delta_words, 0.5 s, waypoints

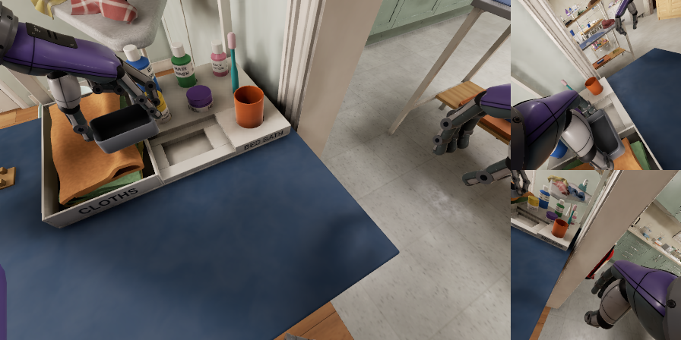R 264 233 173, 0 100 0, -22 0 98, 34, tips 15 22 124, 21 71 126, 4 71 125, -12 72 122. L -206 242 256, 0 100 0, -84 -1 -55, 83, tips 15 2 125, 23 -98 127, 6 -95 125, -10 -43 56. Base. Head 8 56. Camera 355, 0 83 56, 100 0 0

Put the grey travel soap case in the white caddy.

R tipaway 0t500499500i500500500m500500500r500500500 L right 58 down 23 away 22 cw 5 close 15t500488502i500502501m500509500r500500500 B500500500 E500499
